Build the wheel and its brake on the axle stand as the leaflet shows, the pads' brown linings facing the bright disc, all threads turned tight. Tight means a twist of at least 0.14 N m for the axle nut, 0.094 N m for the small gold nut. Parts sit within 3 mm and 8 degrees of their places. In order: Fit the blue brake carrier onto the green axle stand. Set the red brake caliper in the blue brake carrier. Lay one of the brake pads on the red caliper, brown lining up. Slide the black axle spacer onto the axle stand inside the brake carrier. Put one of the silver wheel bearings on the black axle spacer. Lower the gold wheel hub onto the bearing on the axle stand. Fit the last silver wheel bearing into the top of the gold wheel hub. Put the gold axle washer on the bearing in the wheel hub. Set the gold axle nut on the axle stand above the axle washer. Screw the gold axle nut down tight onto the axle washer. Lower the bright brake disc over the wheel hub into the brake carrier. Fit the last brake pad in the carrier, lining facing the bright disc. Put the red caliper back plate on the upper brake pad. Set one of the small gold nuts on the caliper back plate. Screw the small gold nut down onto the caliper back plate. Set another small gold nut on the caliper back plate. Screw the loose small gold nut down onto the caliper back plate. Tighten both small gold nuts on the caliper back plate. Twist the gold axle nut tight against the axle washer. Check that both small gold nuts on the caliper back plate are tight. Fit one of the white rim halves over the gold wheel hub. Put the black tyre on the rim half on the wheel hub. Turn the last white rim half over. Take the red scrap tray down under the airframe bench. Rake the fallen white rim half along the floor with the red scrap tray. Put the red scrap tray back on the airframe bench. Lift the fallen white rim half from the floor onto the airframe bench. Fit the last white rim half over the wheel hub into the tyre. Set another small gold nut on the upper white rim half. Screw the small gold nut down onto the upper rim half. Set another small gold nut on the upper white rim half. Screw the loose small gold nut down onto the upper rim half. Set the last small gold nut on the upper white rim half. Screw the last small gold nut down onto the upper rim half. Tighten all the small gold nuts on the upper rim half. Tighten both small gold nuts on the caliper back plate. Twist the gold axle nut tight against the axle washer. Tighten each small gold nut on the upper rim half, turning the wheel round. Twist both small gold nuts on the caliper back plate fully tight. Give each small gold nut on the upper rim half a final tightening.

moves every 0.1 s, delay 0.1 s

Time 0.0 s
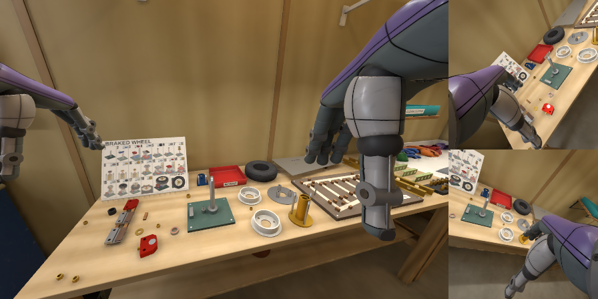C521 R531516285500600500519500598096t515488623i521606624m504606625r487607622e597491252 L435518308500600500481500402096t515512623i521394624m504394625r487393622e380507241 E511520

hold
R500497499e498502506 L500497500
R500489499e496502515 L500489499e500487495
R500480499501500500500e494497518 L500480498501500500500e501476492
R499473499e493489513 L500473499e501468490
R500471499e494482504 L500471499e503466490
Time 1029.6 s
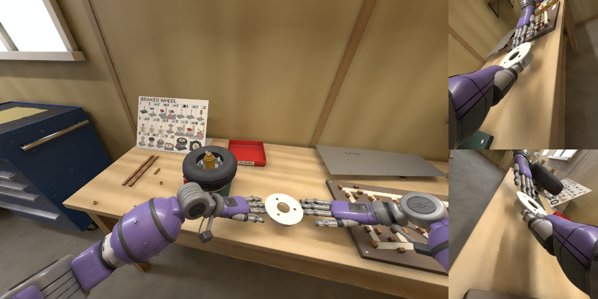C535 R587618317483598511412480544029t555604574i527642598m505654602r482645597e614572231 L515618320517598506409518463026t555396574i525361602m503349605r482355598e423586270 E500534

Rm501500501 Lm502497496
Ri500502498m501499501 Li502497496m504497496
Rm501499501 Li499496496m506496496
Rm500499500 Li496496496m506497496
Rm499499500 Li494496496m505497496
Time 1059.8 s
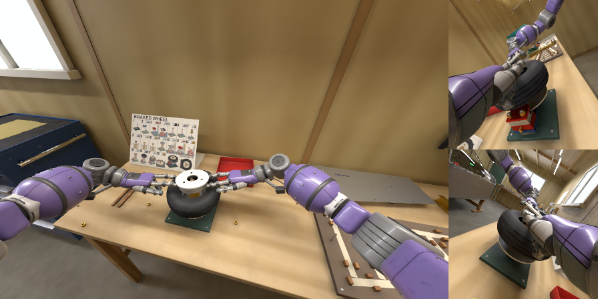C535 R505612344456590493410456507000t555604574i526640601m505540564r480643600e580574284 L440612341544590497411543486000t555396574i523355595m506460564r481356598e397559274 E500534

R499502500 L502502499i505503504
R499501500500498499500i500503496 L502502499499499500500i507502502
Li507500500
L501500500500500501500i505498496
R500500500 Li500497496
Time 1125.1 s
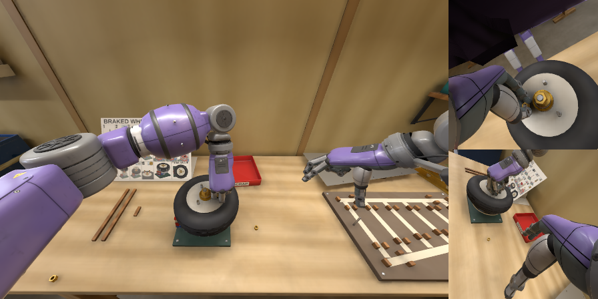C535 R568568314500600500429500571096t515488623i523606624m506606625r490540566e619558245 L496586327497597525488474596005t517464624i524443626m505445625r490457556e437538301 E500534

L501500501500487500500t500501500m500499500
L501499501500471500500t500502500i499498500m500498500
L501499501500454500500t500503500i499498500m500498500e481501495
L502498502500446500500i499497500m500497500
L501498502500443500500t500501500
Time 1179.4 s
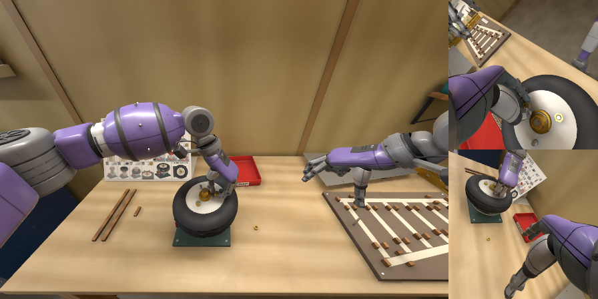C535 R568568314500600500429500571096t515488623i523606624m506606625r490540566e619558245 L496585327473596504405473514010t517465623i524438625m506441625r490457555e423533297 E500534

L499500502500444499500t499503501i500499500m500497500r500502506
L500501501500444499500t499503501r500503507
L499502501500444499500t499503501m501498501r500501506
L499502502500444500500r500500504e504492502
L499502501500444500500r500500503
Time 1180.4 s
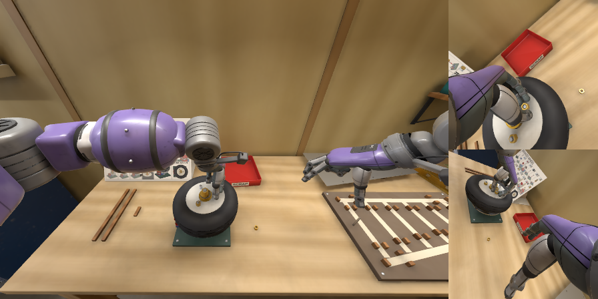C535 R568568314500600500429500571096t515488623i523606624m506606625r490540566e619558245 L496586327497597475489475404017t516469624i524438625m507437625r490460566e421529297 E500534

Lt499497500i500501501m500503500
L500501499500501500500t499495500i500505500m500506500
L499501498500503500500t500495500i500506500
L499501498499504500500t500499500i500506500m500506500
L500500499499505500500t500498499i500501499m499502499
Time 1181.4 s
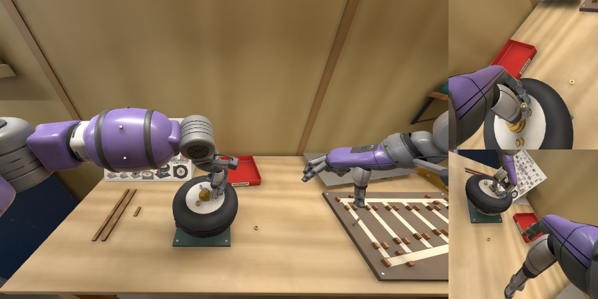C535 R568568314500600500429500571096t515488623i523606624m506606625r490540566e619558245 L496587327488597477456475414007t516464624i524443625m506442625r490460563e419528296 E500534

L501500499500556500500
L501500498500556500500t499487496i498506498r500500497
L500500498500556500500e508505504
L500500498500556500500r500499497
L500500499500556500500
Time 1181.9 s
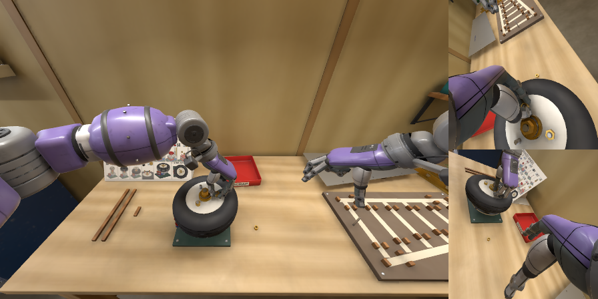C535 R568568314500600500429500571096t515488623i523606624m506606625r490540566e619558245 L496587327474597498404474490006t517464624i524444625m507442625r490460559e418532295 E500534

L499500499500557500500t498489496i499505498m499507497r500499498
L499500499500557500500t495489496i499506498r500499499e524503510
L499500500500556501500m500507497r500499499
L499500500501557501500t490493497r500498499
L499501500501557501500t490492497i499503499e525498507
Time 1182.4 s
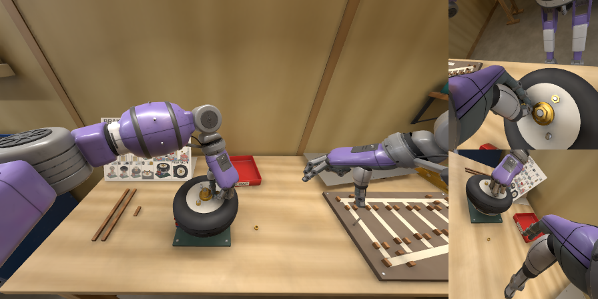C535 R568568314500600500429500571096t515488623i523606624m506606625r490540566e620558245 L496586327484597520440474576001t521461623i523447624m506442625r490458556e429534299 E500534

L499501500500553501500
L500500500500534501500t491489496i500501500
L501500500500513500500
L502500500
hold
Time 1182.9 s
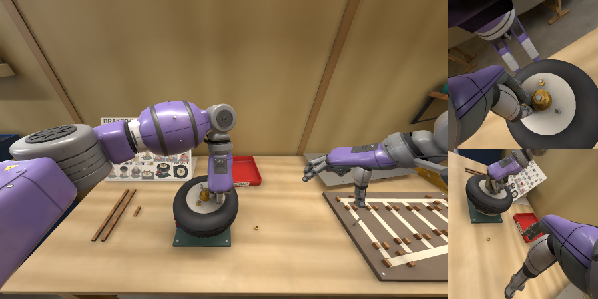C535 R568568314500600500429500571096t515488623i523606624m506606625r490540566e620558245 L496586327499597525494475597003t518463624i523447624m507442625r490456556e437534302 E500534

Lt494491497i499500500m499506498
L502500500501498501500t498497499i499500500m500502499
L503500500501497500500t500501500i500499500m500499500
L503500500501493500500t500501500i501499500
L502500501500487500500t499501500i500499500m500498500
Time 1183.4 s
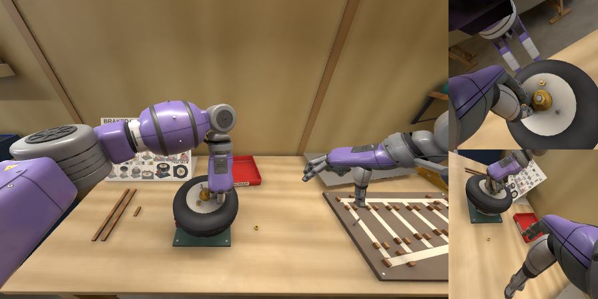C535 R568568314500600500429500571096t515488623i523606624m506606625r490540566e620558245 L496586327498597526491474596007t519465624i523445625m507441626r490456556e437534302 E500534

L502499501500471500500t499502500i500498500m500497500e489499497
L502499501501454500500t499503500i500497500m500496500
L502498501501444500500t499503499i500497499m500498500
L501498502500442500500t500501500e474498492
L501498502500443499500
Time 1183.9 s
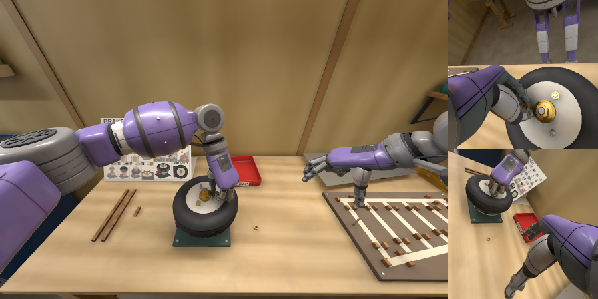C535 R568568314500600500429500571096t515488623i523606624m506606625r490540566e619558245 L496586327482596519432474568014t518468624i524441624m507437625r490456556e430534300 E500534

L501499502500443499500i500501500e476492491
L500500501500443499500i500500501r500501501
L500499502500442500500t499500500i500498501r500502505
L499500502499443499500t498501500r500502506
L499501502500444499500i500498500e492490496
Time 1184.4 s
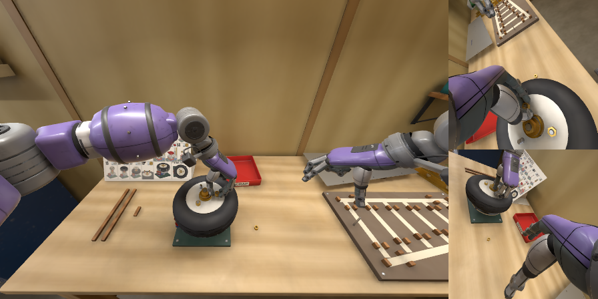C535 R568568314500600500429500571096t515488623i523606624m506606625r490540566e620558245 L496585327474596495406474477015t517468624i524440625m507437625r490458559e419531296 E500534

L499502501500443499500r500501503
L499502501500442500500
L499502501500442500500i500499500r500501503e511494505
L499502501500446500500t499500500
L499501500500466499500r500500502
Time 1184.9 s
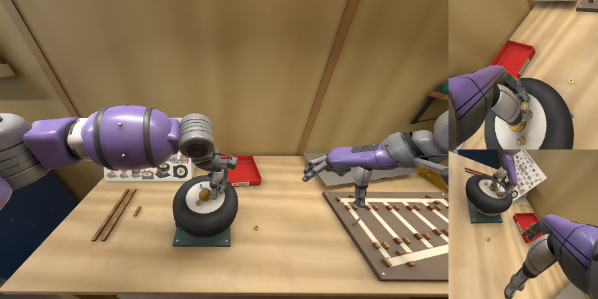C535 R568568314500600500429500571096t515488623i523606624m506606625r490540566e619558245 L496586327492597476470474408017t516469624i524438625m507437625r490460564e419527295 E500534

L500501500
L500500500500498500500
Li500499501
hold
Lt500497500i500501500m500503500r500500501
L500501500500501500500t500495500i500505500m500505500
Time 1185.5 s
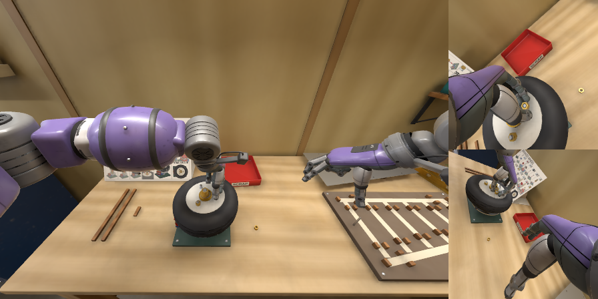C535 R568568314500600500429500571096t515488623i523606624m506606625r490540566e619558245 L496586327497597475489475404016t515469624i524438625m507437625r490460565e421527296 E500534

L500501500500503500500t500495500m500506500
L500501500500504500500t500495500i500505500m500506500
L500501499500505500500t500497499i500501499m500502499
L500501499500508500500t501491497i499503499m499503498r500500498
L501501499499514500500t501486495i498506498m499505497r500500497
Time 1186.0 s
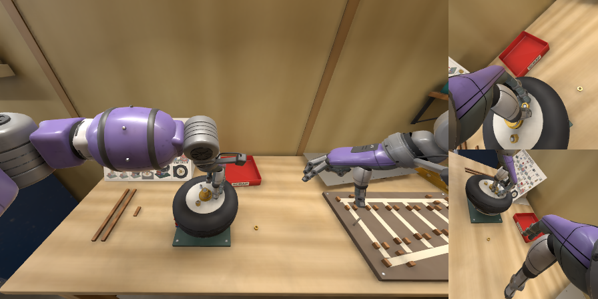C535 R568568314500600500429500571096t515488623i523606624m506606625r490540566e619558245 L496586327496597475483475405009t515465625i524441626m507442626r490460566e420527296 E500534

L501500499499530500500t501486495i498507498m499506497r500500497e492499496
L501501499500546500500t501486495i499509497m500507497r500500497
L501500499500554500500i499508497r500500497
L502500499500556500500r500500497
L502500498500556500500r500500497
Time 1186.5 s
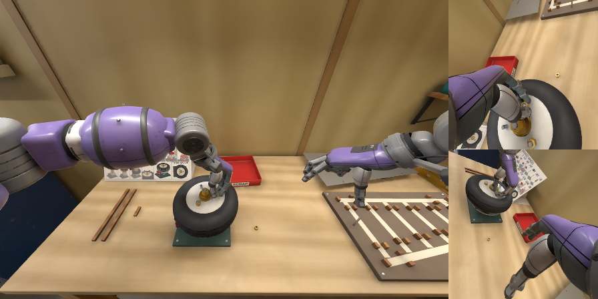C535 R568568314500600500429500571096t515488623i523606624m506606625r490540566e620558245 L496586327480597483426474438005t516463624i524443625m506443625r490460561e417528295 E500534

L501500498500556500500e508506504
L501500498500557500500i498506498r500499497
L500500498501557500500
L500500498500556500500
L499500499500556500500t496488496r500499499e523503509
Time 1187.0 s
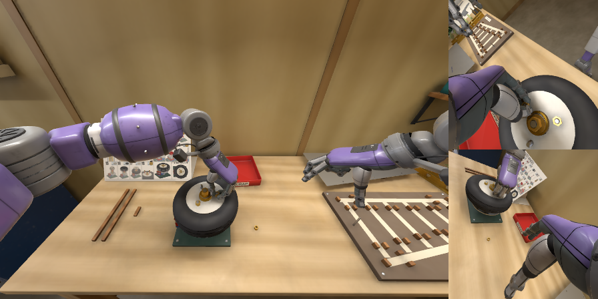C535 R568568314500600500429500571096t515488623i523606624m506606625r490540566e619558245 L496586327476597508408474529003t520461623i524442625m506445625r490459557e422532297 E500534

L499501499500556500500t493490497i499509497
L499501500501557500500
L499501500501556501500e525498507
L498501501501552501500
L499500501501533501500
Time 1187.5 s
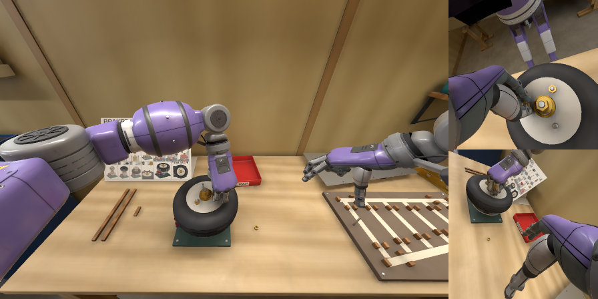C535 R568568314500600500429500571096t515488623i523606624m506606625r490540566e619558245 L496586326494597525474475593004t517462624i525442625m506444625r490458556e434534301 E500534

hold
hold
L499500502501500500500
hold
hold
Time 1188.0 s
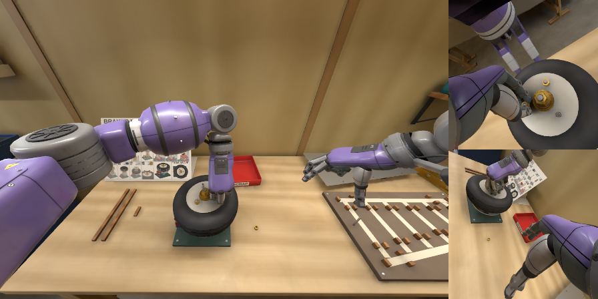C535 R568568314500600500429500571096t515488623i523606624m506606625r490540566e619558245 L496586327499597526494474596004t517462624i525442625m506444625r490458556e437533302 E500534

L500501501500498501500t499491497i498506498m500504498r500499500
L500500501500496501500t500497499i499502499m500502499r500499500
L500500501501493501500t500501500i500499500m500499500r500501500
L500500502501488500500t500501500i500499500m500499500r500501500
L500499502501471500500t500502500i500499500m500499500e488499497
